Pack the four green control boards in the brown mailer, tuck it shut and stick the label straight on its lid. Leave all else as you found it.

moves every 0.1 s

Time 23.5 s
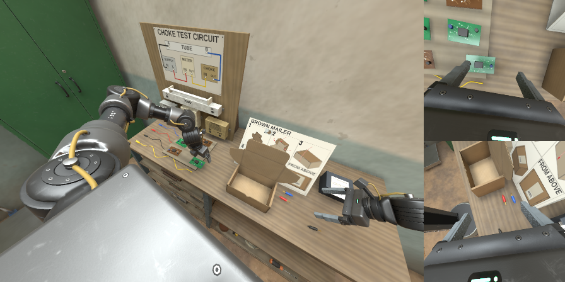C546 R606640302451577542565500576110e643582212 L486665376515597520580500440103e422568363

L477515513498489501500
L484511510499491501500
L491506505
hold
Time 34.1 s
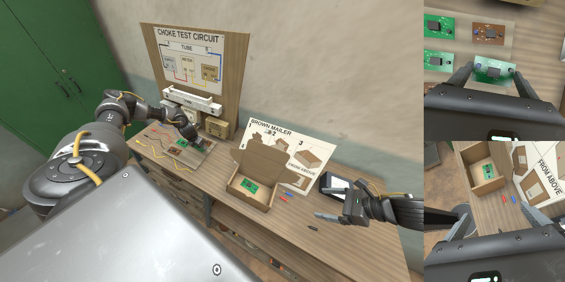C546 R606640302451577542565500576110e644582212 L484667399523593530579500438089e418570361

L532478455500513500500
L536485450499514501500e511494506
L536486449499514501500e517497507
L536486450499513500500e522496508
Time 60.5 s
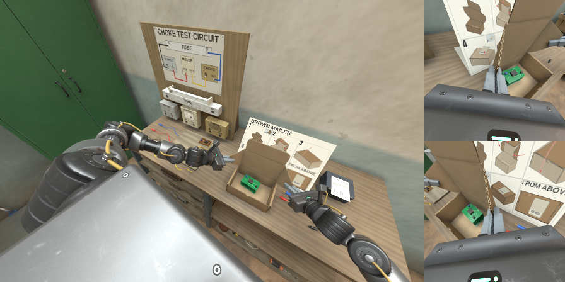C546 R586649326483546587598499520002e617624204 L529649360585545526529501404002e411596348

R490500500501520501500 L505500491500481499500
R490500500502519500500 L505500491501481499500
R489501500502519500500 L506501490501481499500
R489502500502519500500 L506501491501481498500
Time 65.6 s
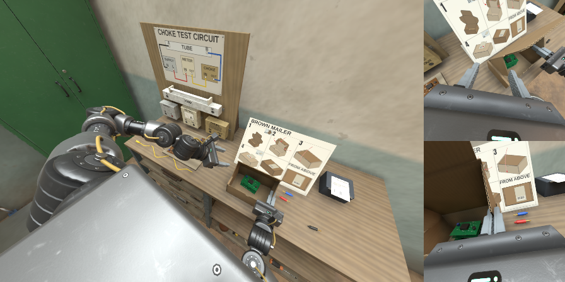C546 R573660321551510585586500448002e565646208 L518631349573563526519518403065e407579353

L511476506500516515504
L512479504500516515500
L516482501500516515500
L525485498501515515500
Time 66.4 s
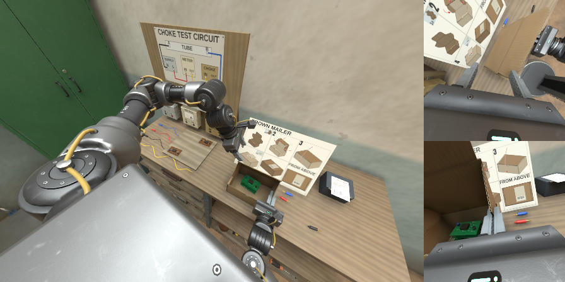C546 R573660321552510585586500448002e565646208 L538619347547589501469518406069e450560369

L551506484502514515500e584463495
L543507484502512513500e574472488
L530511481502510510500e555482488
L510517480e530497492
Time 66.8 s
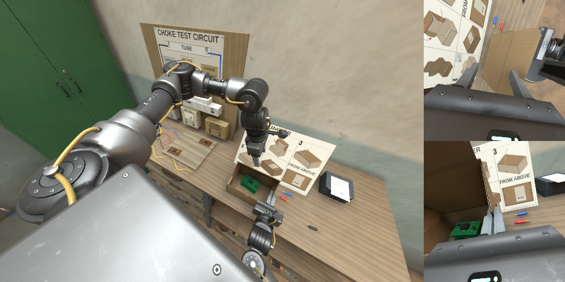C546 R573660321551510585586500448002e564646208 L553622341531595497452513413069e478548366

L494525479500502502500e509511498
L489531483
L491537488
L496539495
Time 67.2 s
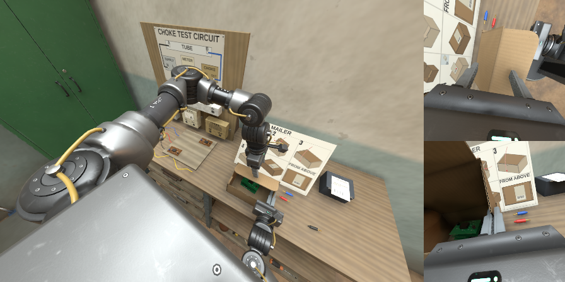C546 R573660321551510585586500448002e565646208 L552632333528596496449512415069e482553365

R500502501 L500536501501500500494
L502528505
L503521507500500500478
L504516508
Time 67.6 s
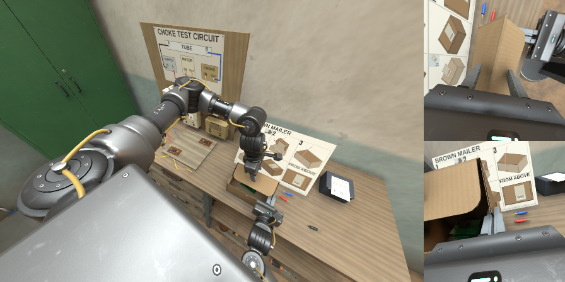C546 R573660321552511585586499448002e565646208 L552643334527596496449511415049e482561365

L505511508
L503507504
L502504502
L501502501501500499500
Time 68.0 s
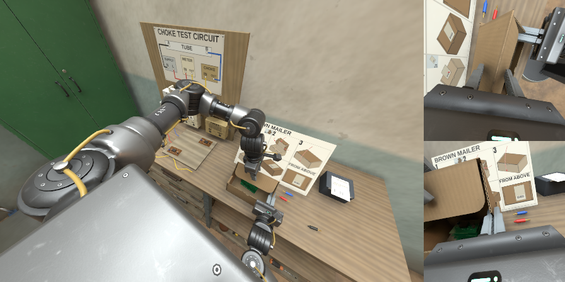C546 R573660321552511585585499448002e564646208 L553646336527596496449511415046e482563364

hold
hold
R500502500499500502526 L501501502
hold
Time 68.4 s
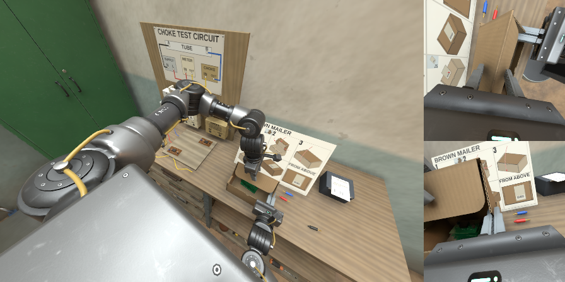C546 R573661321552511585585499448008e564646208 L553646336528596497449512415046e482563364

hold
hold
R500500500500499500500
R495498492500497500500
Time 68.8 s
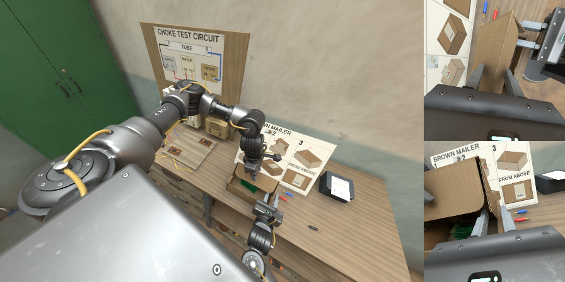C546 R573661321552512585585500448028e564646208 L553646336528596497449512415046e482563364

R489497481500494500500
R485496472500492500500
R486495469500491500500
R501490469500493500500
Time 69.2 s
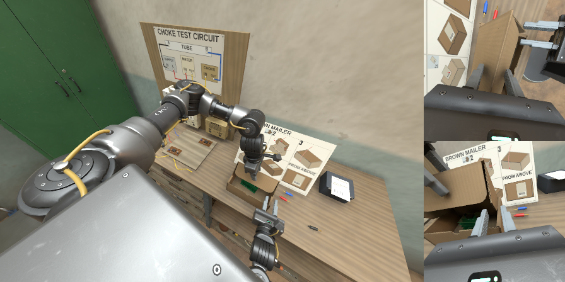C546 R568659312543512589590500457028e569646197 L553646336528596497449512415046e482563364

R520485470500497499503e533492469
R535485476499498496500 L499504499503500498500
R539488483498497493500 L497508496508501495500
R538494492496495489500 L495512493512502493500
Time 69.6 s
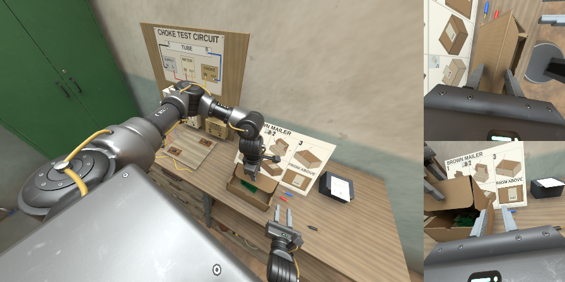C546 R578654302539512591592495461031e583643186 L553647335531595501449517416046e481565364

R535498498495494485500 L494514491515502491500
R534502503494493483500 L494516491516502490500e503517496
R533503504493492483500 L494517491516501490500
R533503504493492483503 L495517493516500490500
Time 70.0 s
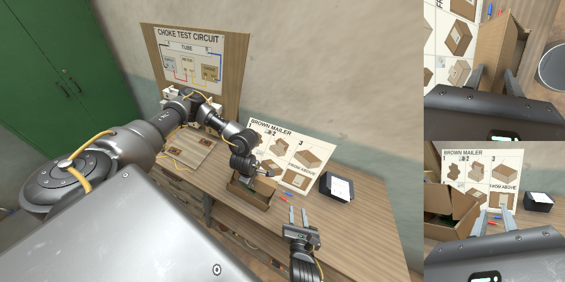C546 R591654302533512594592473471031e599636184 L551652332543588519451540423046e482570363

R534503504493492482500 L496518493516500490500
R533503504494492483500e535476501 L497516494513500491500
R533503505493492483500 L497513496511500493505
R533503504493492483500 L498508498506500496500
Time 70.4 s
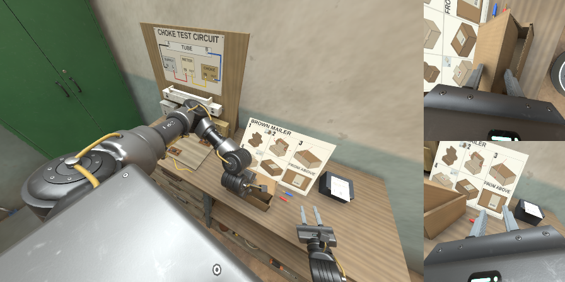C546 R604655303526513596585450484034e612628183 L550658330553577535457560432047e483581360

R533504504493492482500
R533504503493492482500 L498501498497500502500
R533503504493492482503 L497501497492500505500
R533503504493492483500 L496502495487500508500
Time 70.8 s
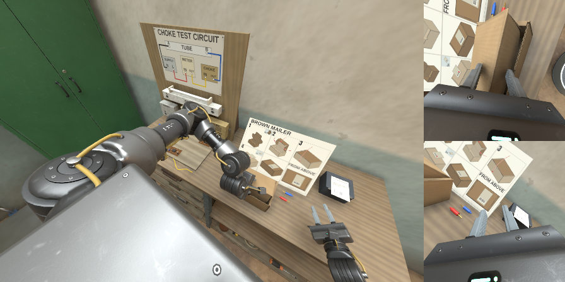C546 R617657304520517597571430498034e622619184 L549659329552579533456558431053e482582360

R533503504493492483500 L496503494484500510504
R533504504493492483500 L496505493482500511500
R533504504493492482500 L496507493482500512504
R534504503493492482500 L496510493482500512500e498493503
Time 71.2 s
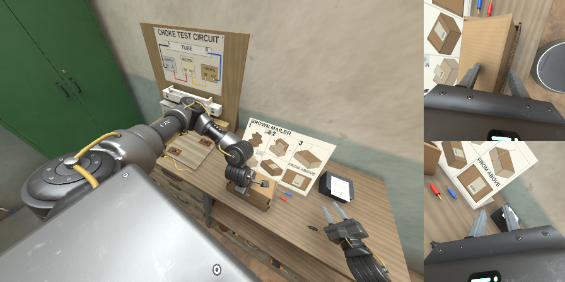C546 R630658306514522597553416511037e629612185 L547661326540591515450535421061e481578361

R534503503493493483500 L496512494482500512500e498497502
R533504503493493483503 L497513495484500510500e498501501
R533504503493492483500 L497513496487500508503e500504499
R529503503494493485500 L498510498492500504500
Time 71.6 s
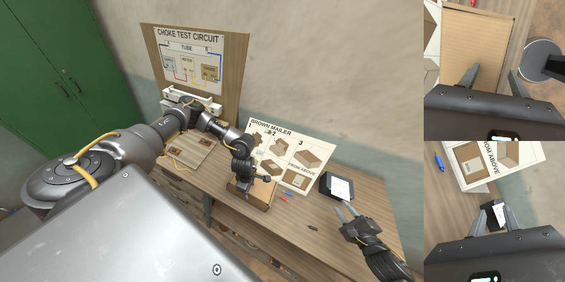C546 R641660307510527596533408522037e634605189 L546664324528596496447512416064e480577362

R523502502495495488500 L499505500
R512502501497497493500 L498491503
R505500500 L497477508500500501489
L494471523499500501500
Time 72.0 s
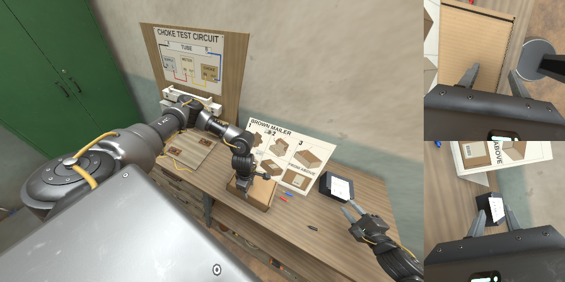C546 R649661308508531595518406529040e636603191 L545663325526596492446507416064e479575362

L490474538498500502481
L486479549497499502500
L486481551497500502495
L487484545497500502500
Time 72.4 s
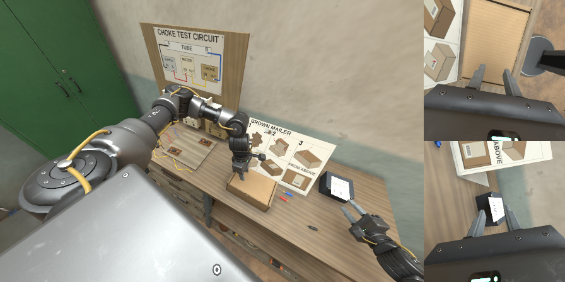C546 R649660308508531595518406529040e636602190 L541653342523597488447503416040e469567366

L490487535498500501500e487485504
L494492520499500501500
hold
hold
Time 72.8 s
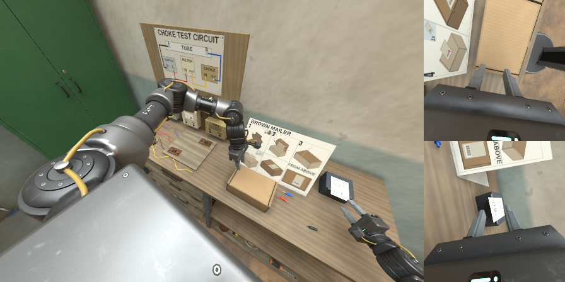C546 R650661308508531595518406529040e636603191 L538650352522597486446500416040e466563368

L500500500
hold
R502502504
R506508512
R510513519500500500497
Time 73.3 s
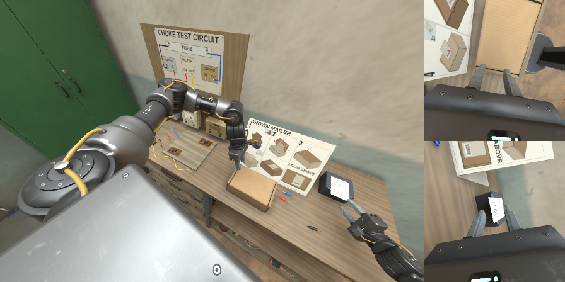C546 R650662310508531595518406529040e635604193 L538650352522597486446500416040e466563368

R512514522
R513510520
R511505518
R509502514
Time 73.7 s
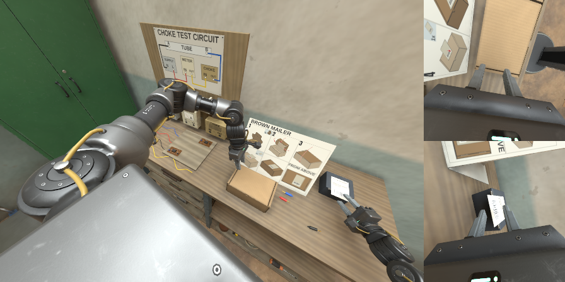C546 R655666317508531595518406529037e632607203 L538650351522597486446500416040e466563367

hold
hold
hold
R500499500500500500463
hold
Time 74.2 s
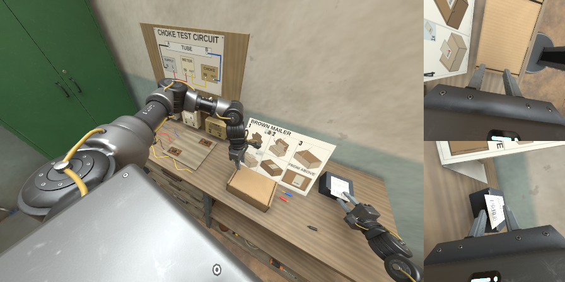C546 R656667319508531595518406529037e632607205 L538650352522597486446500416040e466563368

hold
hold
hold
hold
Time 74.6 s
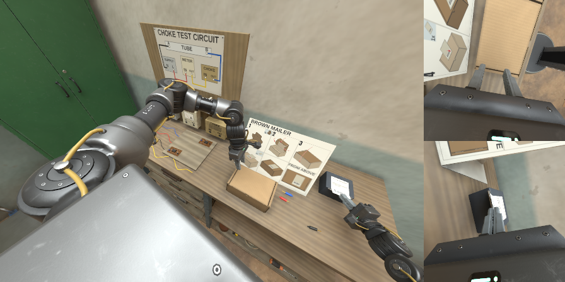C546 R656666320508531595518406529000e632607205 L538650352522597486446500416040e466563368

hold
L500500500
hold
hold
R499494497
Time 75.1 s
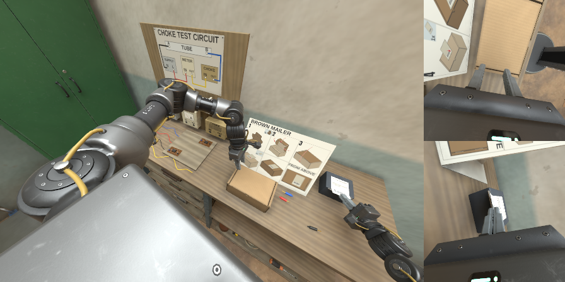C546 R656666320508531595518406529000e632607205 L538650352522597486446500416040e466563368

R497486494
R495481491e512487484
R493479490e512486483
R488475485e513483476
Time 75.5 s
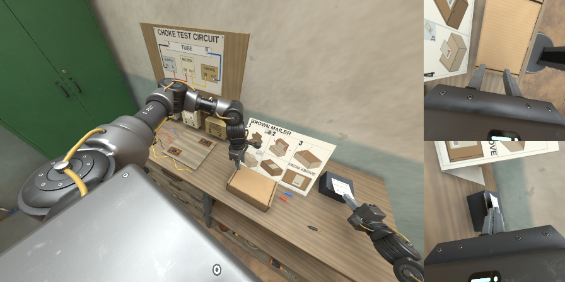C546 R655660317508531595518406529000e636603200 L538650352522597486446500416040e466563368

R480470481
R464474482499501500500
R449483488499500501500
R440490494498500501500
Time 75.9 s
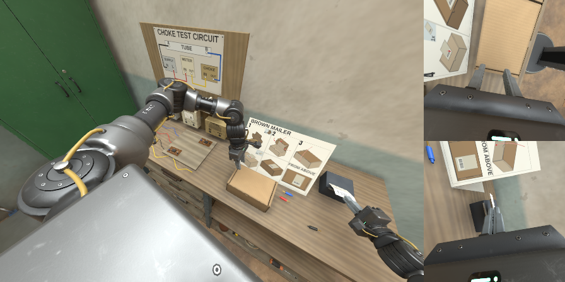C546 R642650310509532594518406530000e638598190 L538650352522597486446500416040e466563368

R440493497498500501500
R440494498498500501500
R439494497499500502500
R439494496499500502500e490517507
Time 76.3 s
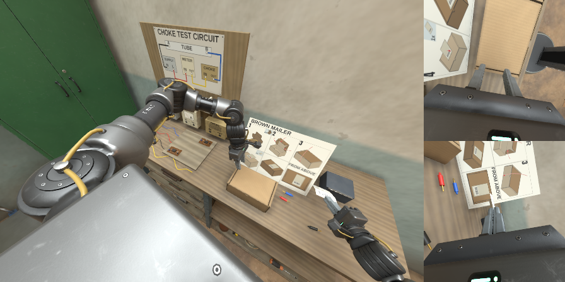C546 R618648309509535593520408533000e636602188 L538650352522597486446500416040e466563367

R440494496498501501500
R440494498498501501500
R440495501498500501500
R440497507499500501500
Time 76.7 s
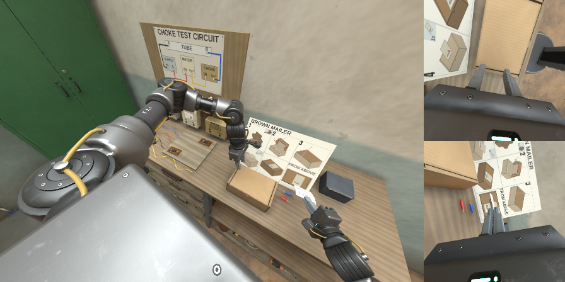C546 R595645308509537592522409535000e630612193 L538650352522597486446500416040e466563368

R441498513499500501500e465537530
R443499521e459536537
R446500528e456532541
R447502532e451529542
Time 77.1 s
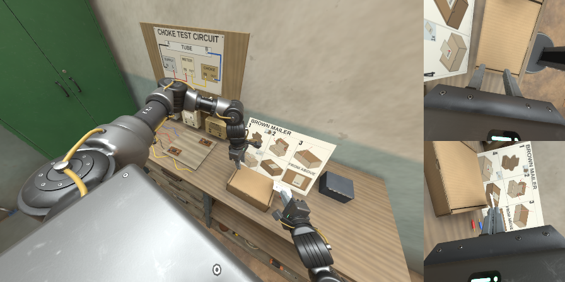C546 R576645314508538592523409536000e615625207 L538650352522597486446500416040e466563368

R449502531e451524541
R458501526e458517534
R467501520e467512526
R482501511e481506515
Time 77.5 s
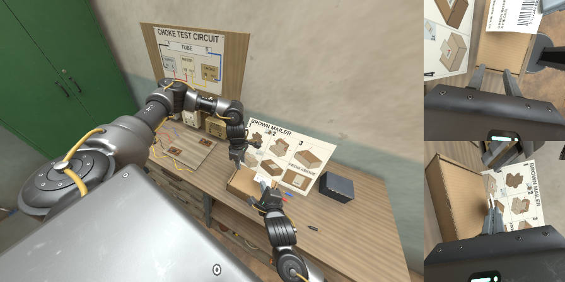C546 R556646326509538592523409536000e599633220 L538650352522597486446500416040e466563367

R493500504
hold
hold
hold
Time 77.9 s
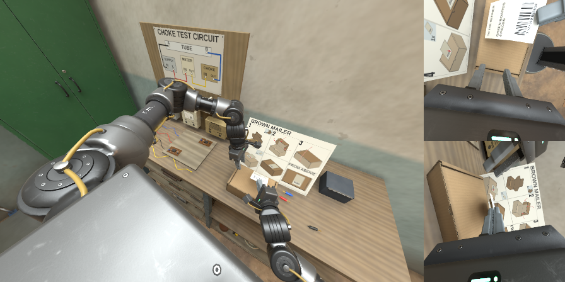C546 R554646327509538592523409536000e596633222 L538650352522597486446500416040e466563368

R500508498
R499517496500501500500 L502501499500500500488
R497522493 L512505496
R495522491 L524509491500500500476
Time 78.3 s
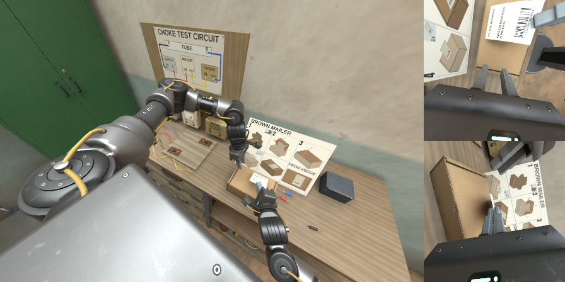C546 R554651326509538592523409536000e595635219 L540650351522597486446500416028e468563367

R495522490 L536513486
R496522492 L542516484500500500486
R497522494 L544519482e545511485
R498520496 L542520482
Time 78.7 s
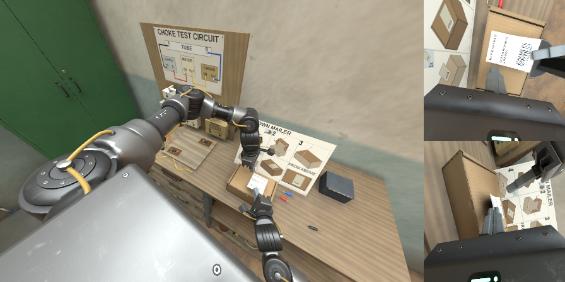C546 R552659323509538592523409535000e592637216 L555656345521597486446500416000e483568363

R499513498 L533518484
R499505499 L523515487
L512509492
hold
